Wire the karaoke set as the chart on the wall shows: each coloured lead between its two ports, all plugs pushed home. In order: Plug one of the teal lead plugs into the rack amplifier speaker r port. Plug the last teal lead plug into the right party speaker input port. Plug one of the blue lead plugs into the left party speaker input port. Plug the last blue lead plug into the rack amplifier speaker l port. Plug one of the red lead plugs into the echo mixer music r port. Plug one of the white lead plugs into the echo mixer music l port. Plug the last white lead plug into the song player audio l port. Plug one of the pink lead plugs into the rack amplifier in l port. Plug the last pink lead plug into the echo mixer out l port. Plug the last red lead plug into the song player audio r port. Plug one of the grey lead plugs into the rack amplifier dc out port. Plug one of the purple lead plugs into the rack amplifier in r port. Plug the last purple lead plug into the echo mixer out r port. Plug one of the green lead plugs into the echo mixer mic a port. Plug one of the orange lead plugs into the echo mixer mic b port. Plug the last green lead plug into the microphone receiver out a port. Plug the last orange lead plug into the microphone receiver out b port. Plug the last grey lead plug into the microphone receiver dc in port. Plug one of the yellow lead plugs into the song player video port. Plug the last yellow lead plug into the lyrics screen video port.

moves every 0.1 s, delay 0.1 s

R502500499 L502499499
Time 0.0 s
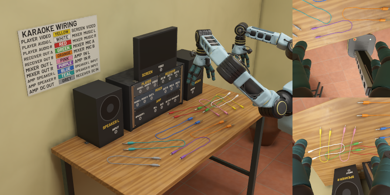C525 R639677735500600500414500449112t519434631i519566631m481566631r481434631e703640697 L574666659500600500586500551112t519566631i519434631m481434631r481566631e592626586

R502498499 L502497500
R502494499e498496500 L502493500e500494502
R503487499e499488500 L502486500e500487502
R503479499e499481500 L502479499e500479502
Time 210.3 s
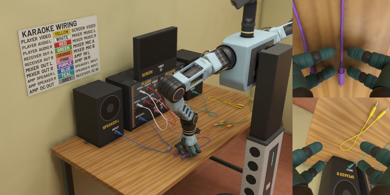C525 R665709795470595506479500402057t519463619i519537619m481537619r481463619e724618741 L557759627501600501570500429015t519516609i519484609m481484609r481516609e531646583

L500505499500500500500i500505500m500504501r500496501
Lt500496501i500504501m500504502r500496502
Lt500496501i500504501m500503502r500497502
Lt500496501i500504501m500499502r500501502
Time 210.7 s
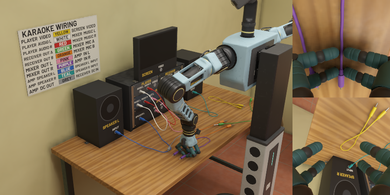C525 R665709795470595506479500402057t519463619i519537619m481537619r481463619e724618741 L557759627500600501570500429003t519509608i519490608m481490608r481510608e531647583

Lt500496501i500504501
Lt500496501i500504501
Lt500496500
Lt500498499i500504498m500503499r500497499
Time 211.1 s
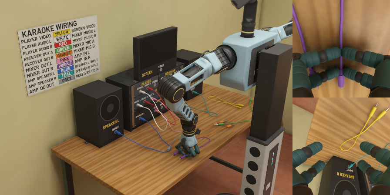C525 R665709795470595506479500402057t519463619i519537619m481537619r481463619e724618741 L557759627501600501570500429000t519506609i519492609m481490608r481510608e531647583

Lt500494495i500511492m500511493r500489493
L499504499t500489490i500517484m500517486r500483486
L500500499t500489490i500518484m500517486r500483486
L500494499
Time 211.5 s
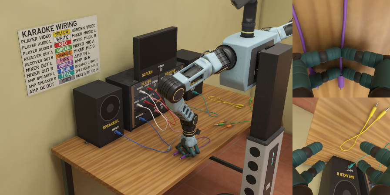C525 R665709795470595506479500402057t519463619i519537619m481537619r481463619e724618741 L557759627501600501570500429000t519505608i519494607m481492607r481507606e531647583

L500486499i500516486m500515488r500486489
L499478502t500491493i500514488m500512491r500488491
L499467518t500493495i500511492m500509494r500491494
L500460537500501500500t500494497i500509494m500507496r500493496
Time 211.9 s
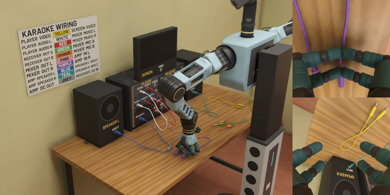C525 R664709795470595506479500402057t519463619i519537619m481537619r481463619e724618741 L557756627501600501570500429000t519506608i519494608m481493607r481507607e532645581

L501461556500509500500t500493495i500511492m500509494r500491493
L502465569499520501500t500491493i500513489m500511491r500489491e474517543
L502470575499532501500t500490492i500515487m500513489r500487489e468519561
L502473577499540502500i500514488m500512490r500488490e469518572
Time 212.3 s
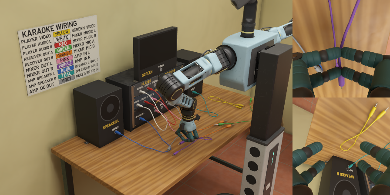C525 R665709795470595506479500402057t519463619i519537619m481537619r481463619e724618741 L557744642501600501564500423000t519506608i519494608m481493607r481507608e528645586

L500477577499545502500t500492494i500511491m500509493r500491492e473512577
L498481578499547503500t500491493i500513489m500511491r500489491
L495486578500547503500t500490492i500515487m500513489r500487489
L492490578500547502500t500489490i500516485m500514487r500486487
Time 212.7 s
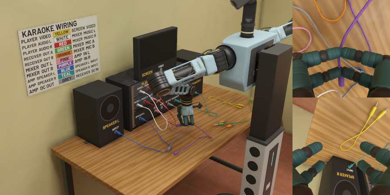C525 R664709795470595506479500402057t519463619i519537619m481537619r481463619e724618741 L557736668499600500521500402000t519506608i519494608m481493607r481507608e519650610

L489494578501547502500t500488490i500518484m500516486r500484486
L487496579501547502500
L484500579502546502500
L482505577502542502500t500488489r500484485e515497559
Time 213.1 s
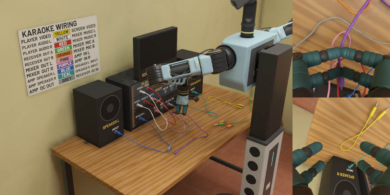C525 R665709795470595506479500402057t519463619i519537619m481537619r481463619e724618741 L554734694496600500468499405000t519506609i519494609m481493607r481506608e518650634

L479518570502531501500
L477530558502518501500m500516485
L480534540
L485531522
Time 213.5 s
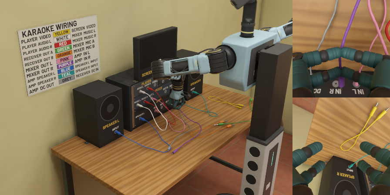C525 R665709795470595506479500402057t519463619i519537619m481537619r481463619e724618741 L546740721497600502433499425000t519506609i519494609m481493608r481506608e526653655

L490520509
hold
hold
Lt500490492i500515487m500513489r500487489
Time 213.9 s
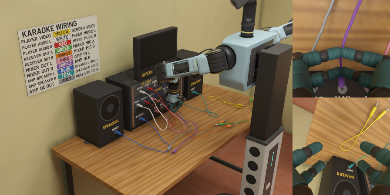C525 R665709795470595506479500402057t519463619i519537619m481537619r481463619e724618741 L543746725496600503433500426000t519506609i519494609m481493608r481506608e529656657

Lt500492494i500511491m500509493r500491493
Lt500494496i500509494m500507495r500493495
Li500509493
hold
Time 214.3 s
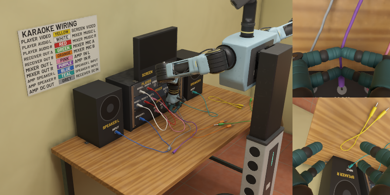C525 R665709795470595506479500402057t519463619i519537619m481537619r481463619e724618741 L543747725496600504433500426000t519506609i519494609m481493608r481507608e529656657

L500500498t500493495r500493494
hold
hold
L500499498500501500500
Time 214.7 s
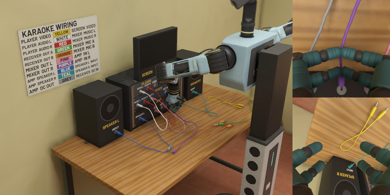C525 R665709795470595506479500402057t519463619i519537619m481537619r481463619e724618741 L543747725496600504433500426000t519506609i519494609m481493608r481507608e529656657

L499500499
L497501500500502500500
L496502501500502499500
L495502501500503499500
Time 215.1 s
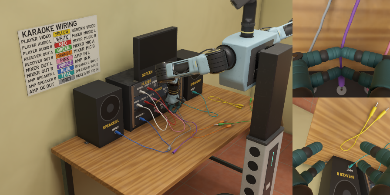C525 R665709795470595506479500402057t519463619i519537619m481537619r481463619e724618741 L543747725496600504432500427000t519506609i519494609m481493608r481507608e529656657

L494502502
L494501503
L494500503
L495498503
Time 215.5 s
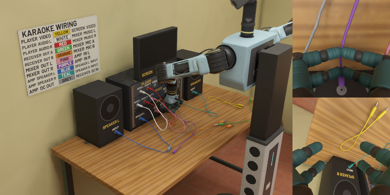C525 R665709795470595506479500402057t519463619i519537619m481537619r481463619e724618741 L541748726497600504430500429000t519506609i519494609m481493608r481507608e529657658

L496496503
L495496503
L494497504
L493498505t500492494i500511491m500509493r500491492
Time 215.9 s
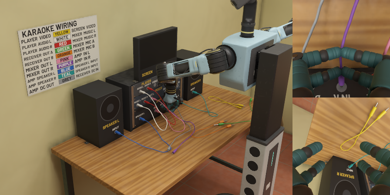C525 R665709795470595506479500402057t519463619i519537619m481537619r481463619e724618741 L539747727497600504430500429000t519506609i519494609m481493608r481507608e530657659

L493499505t500491493i500513489m500511491r500489491
L493499506t500490492i500515487m500513489r500487489
L491499507t500489490i500516485m500514487r500485486
L490499507t500488489i500517483m500516485r500484484
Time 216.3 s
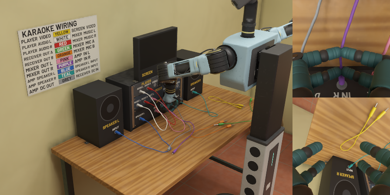C525 R665709794470595506479500402057t519463619i519537619m481537619r481463619e724618741 L539747728497600504430500429000t519506609i519494609m481493608r481507609e531657660

L489500508t500487489i500518483r500483484
L489500507
hold
L493500503
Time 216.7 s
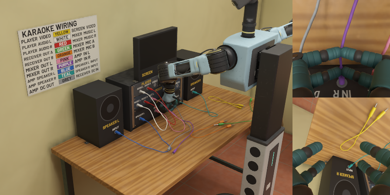C525 R665709794470595507479500402057t519463619i519537619m481537619r481463619e724618741 L538747729497600504430500429000t519505609i519494609m481493608r481507609e531657660

L495500502
L497500500
L498500499
L499500499
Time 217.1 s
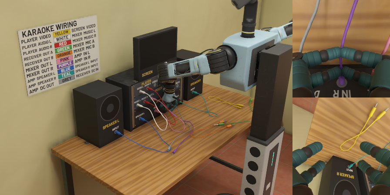C525 R665709795470595506479500402057t519463619i519537619m481537619r481463619e724618741 L538747729496600504430500429000t519505609i519494609m481493608r481507609e531657660

L499500499
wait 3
Lt500492491i500514486m500512488r500487487
Lt500504497i500500495m500500496r500500495
L499499499t500513500i500485500m500486501r500514500
L502493496t500517501i500481501m500483502r500517501e496493500
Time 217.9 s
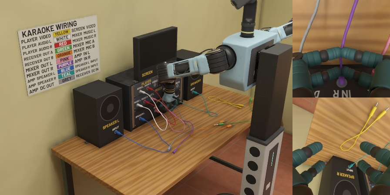C525 R665709795470595506479500402057t519463619i519537619m481537619r481463619e724618741 L538747729497600504430500429000t519506608i519494608m481493607r481507608e530657659

L508485490500499500500t500516502i500482502m500483503r500519503
L518475474499492500500t500509501i500490501m500491502r500510502
L527470457499483500500t500503500i500496500m500496500r500504500
L530475440499470499500i500499500m500499500
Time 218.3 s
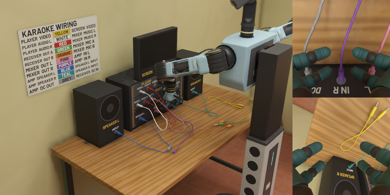C525 R664709795470595506479500402057t519463619i519537619m481537619r481463619e724618741 L541742725496600504433500426033t519525609i519476609m481476609r481525609e525652654

L529486428499459499500r500499500
L527496421499452498500e484501447
L525502419499448498500e489505444
L522504419499447498500e493506440
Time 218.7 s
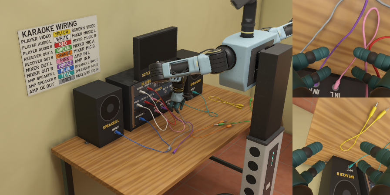C525 R665709795470595506479500402057t519463619i519537619m481537619r481463619e724618741 L549737705496600502465500406033t519524609i519475609m481476609r481524609e520651642

L519505418499447498500e497505435
L510505417500447498500
L499506417500447498500
L486507418500447498500
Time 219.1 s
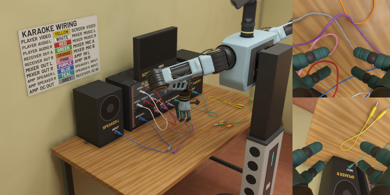C525 R665709795470595506479500402057t519463619i519537619m481537619r481463619e724618741 L555738679497600500524501403033t519524609i519475609m481476609r481524609e518653620

L476510420500448498500
L472520427500452499500
L473530438500458499500
L481534458500471500500
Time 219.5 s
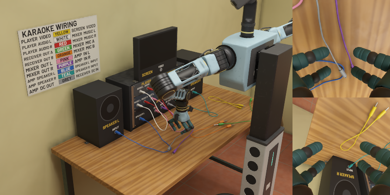C525 R664709795470595506479500402057t519463619i519537619m481537619r481463619e724618741 L548743650500600500579500438033t519524609i519475609m481476609r481524609e526646589

L490531477500484500500
L496520491
L499510497
hold
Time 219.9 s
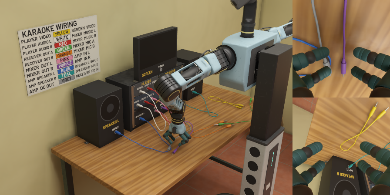C525 R665709795470595506479500402057t519463619i519537619m481537619r481463619e724618741 L544752642500600500589500455033t519524609i519475609m481476609r481524609e527647588

hold
hold
hold
hold
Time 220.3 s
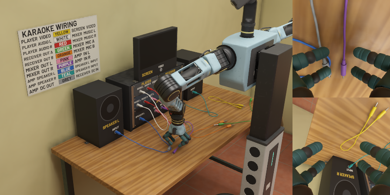C525 R665709795470595506479500402057t519463619i519537619m481537619r481463619e724618741 L544753642500600500589500455033t519524609i519475609m481476609r481524609e527647588

L500500501
hold
hold
L501500500
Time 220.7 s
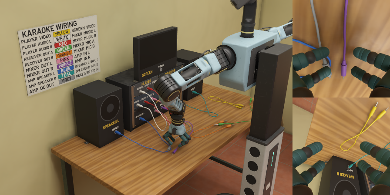C525 R664709795470595506479500402057t519463619i519537619m481537619r481463619e724618741 L544753643500600500589500455033t519524609i519475609m481476609r481524609e527648588

hold
hold
hold
L500500499
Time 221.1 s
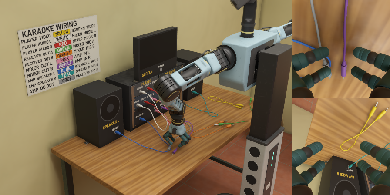C525 R665709795470595506479500402057t519463619i519537619m481537619r481463619e724618741 L544753643500600500589500455033t519524609i519475609m481476609r481524609e527648588

hold
L500501499t500495500i500505500m500505500r500495500
L501504498
L502508497501500499500t500495500i500505500m500505500r500495500
L502512496t500495500i500505500m500505500r500495500
L503515496t500495500i500505500m500505500r500495500e497504506
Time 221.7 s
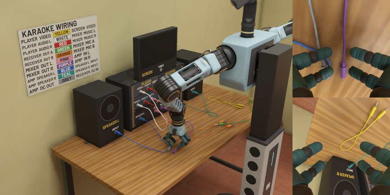C525 R665709795470595506479500402057t519463619i519537619m481537619r481463619e724618741 L544755642500600500589500455023t519519609i519480609m481480609r481519609e527648589

L502515497501500500500t500495500i500505500m500505500r500495500
L501513498t500495500i500505500m500505500r500495500
L500509498t500495500i500505500m500505500r500495500
L501506499t500495500i500505500m500505500r500495500
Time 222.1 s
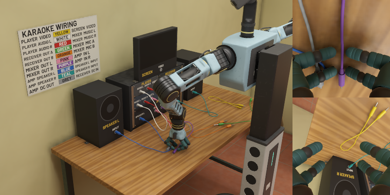C525 R665709795470595506479500402057t519463619i519537619m481537619r481463619e724618741 L545759642500600501589500455011t519513609i519486609m481486608r481513608e527650591

Lt500495501i500505501m500504501r500496501
L500505499t500496501i500504501m500504501r500496501
Lt500496501i500504501m500499501r500501501
Lt500496501i500504501m500498501r500502501
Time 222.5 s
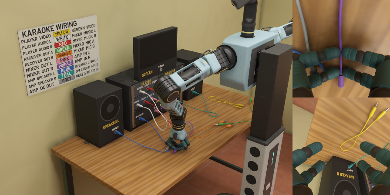C525 R665709795470595506479500402057t519463619i519537619m481537619r481463619e724618741 L545759642500600501589500455001t519507609i519491609m481490608r481509608e526650591

Lt500499500i500501500m500499501r500501501
Lt500496497i500507495m500507496r500493496
Lt500492493i500514489m500514490r500486490
Lt500488490i500518484m500518485r500482485
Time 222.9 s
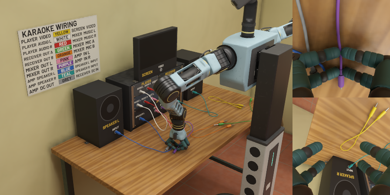C525 R665709795470595506479500402057t519463619i519537619m481537619r481463619e724618741 L545759642501600501589500455000t519506608i519491608m481491607r481509607e527650591

Lt500489491m500516486
Li500515486m500516487r500484487
L499499498t500492494i500513489m500514490r500486490
L499494498t500493495i500511491m500511492r500488492
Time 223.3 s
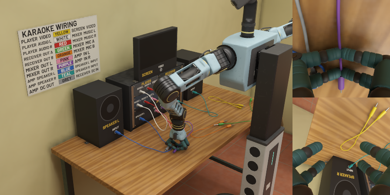C525 R665709795470595506479500402057t519463619i519537619m481537619r481463619e724618741 L545760642500600501589500455000t519504607i519494607m481493606r481507606e526650591

L499486499t500495497i500508494m500509495r500491495
L501478502t500497498i500506496m500506497r500494497
L507466512t500496498m500507496r500494496
L516456525500501500500t500495497i500508495m500508495r500493495
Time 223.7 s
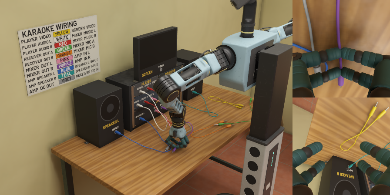C525 R664709795470595506479500402057t519463619i519537619m481537619r481463619e724618741 L545753643501600501589500455000t519505608i519494608m481492607r481507607e527647588

L526453539500507500500i500509494m500509494r500492494
L534455550500515500500t500494496i500509493r500491494
L540458556499526500500t500493495i500510492m500510493r500490493e478514554
L543460558499535501500m500510492r500490492
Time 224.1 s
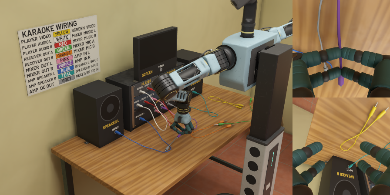C525 R665709795470595506479500402057t519463619i519537619m481537619r481463619e724618741 L555738658501600501582500443000t519505608i519494608m481493608r481506608e523649597

L543460557499541501500i500511491m500511491r500489491
L543461556499543502500t500492494i500512491m500512491
L543461555499543501500i500512490m500512490r500488490e495503587
L542461555499543501500m500513490e502496588
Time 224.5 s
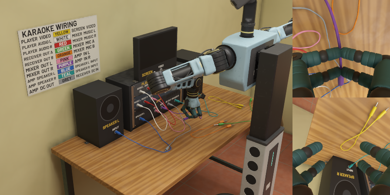C525 R664709795470595506479500402057t519463619i519537619m481537619r481463619e724618741 L567727675499600500552500415000t519505608i519494608m481493608r481506608e519653616

L539462555500543501500t500491493i500513489m500513489r500487489e509490584
L533463556500544501500
L516468559500544501500t500491492i500514488m500514488r500486488
L495474561501544501500t500490492i500515487
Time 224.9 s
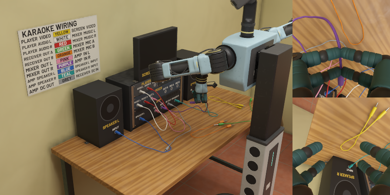C525 R665709795470595506479500402057t519463619i519537619m481537619r481463619e724618741 L580714696497600499499499400000t519505608i519494608m481493608r481506608e522649649

L471483558501543501500m500515487r500485487
L453492554501543501500t500490491i500515486m500515486r500485486
L441500550502541501500m500516486r500484486
L437508548502537501500t500489491i500516485m500516485r500484485
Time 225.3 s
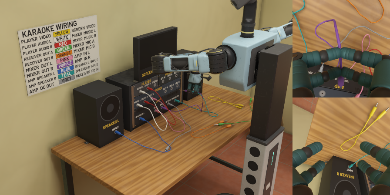C525 R665709795470595506479500402057t519463619i519537619m481537619r481463619e724618741 L571710713497600501457499410000t519504608i519494608m481493608r481506608e523644655

L442521544502526501500e505501509
L451533538502515501500
L465535527
L477530516
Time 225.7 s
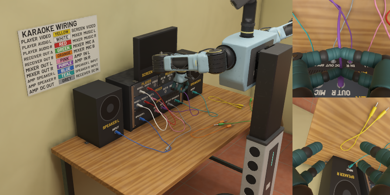C525 R665709795470595506479500402057t519463619i519537619m481537619r481463619e724618741 L552718729498600502433500426000t519504608i519494608m481493608r481506608e526645659

L488520507
hold
L498504499501500501500
Lt500491493i500513489m500514489r500487489
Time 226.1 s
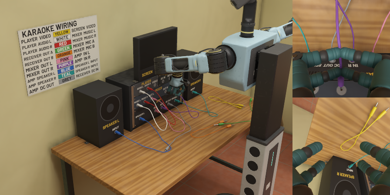C525 R665709795470595506479500402057t519463619i519537619m481537619r481463619e724618741 L549723732497600503432500426000t519504608i519494608m481493608r481506608e527648660

Lt500494496i500510493m500510493r500491493
Lt500495497i500508495m500508495r500493495
Li500508494
Lm500508494r500492494
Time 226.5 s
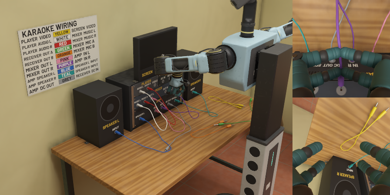C525 R665709795470595506479500402057t519463619i519537619m481537619r481463619e724618741 L549723732497600504432500426000t519505609i519494609m481493608r481506608e527648660

L500499497
hold
hold
hold
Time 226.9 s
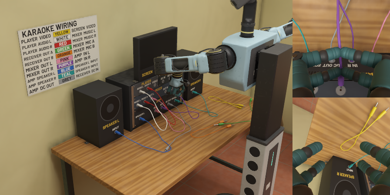C525 R665709795470595506479500402057t519463619i519537619m481537619r481463619e724618741 L549723731496600504432500426000t519505609i519494609m481493608r481506608e527648659

L499500499
L498500500
L496501501
L496501503500501501500
L495501503
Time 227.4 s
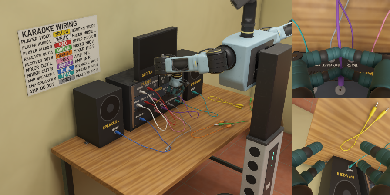C525 R665709795470595506479500402057t519463619i519537619m481537619r481463619e724618741 L547724732496600504432500427000t519505609i519494609m481493608r481506608e527648660

L495500504
L495498503
L495496503
L495496503
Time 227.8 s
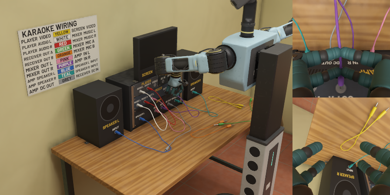C525 R665709795470595506479500402057t519463619i519537619m481537619r481463619e724618741 L546723733496600503432500427000t519505609i519494609m481493608r481506608e528648661

L494497503
L494498504t500493494i500510492m500510492r500490492
L493499505t500492493i500512490m500512490r500488490
L493499505t500491492i500514488m500514488r500487488
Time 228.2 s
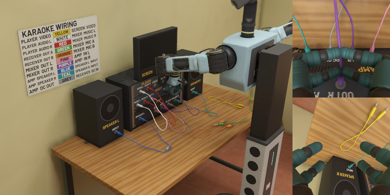C525 R665709795470595506479500402057t519463619i519537619m481537619r481463619e724618741 L545723734496600503432500427000t519505609i519494609m481493609r481507608e528648661

L492499506t500490491i500515486m500515486r500485486
L490499506t500489490i500516485m500517485r500484485
L489500507t500488490i500517484m500517484r500483484
L491500506
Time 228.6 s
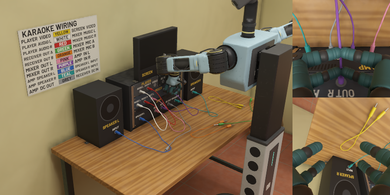C525 R665709795470595506479500402057t519463619i519537619m481537619r481463619e724618741 L544723736496600503432500427000t519504608i519494608m481493609r481507608e529648662

L492500505
L493500504
L495500502
L497500500
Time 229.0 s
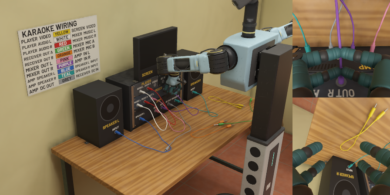C525 R665709794470595507479500402057t519463619i519537619m481537619r481463619e724618741 L544723736496600504432500427000t519504608i519494608m481493609r481507608e529648662

L498500499
L499500498
hold
hold
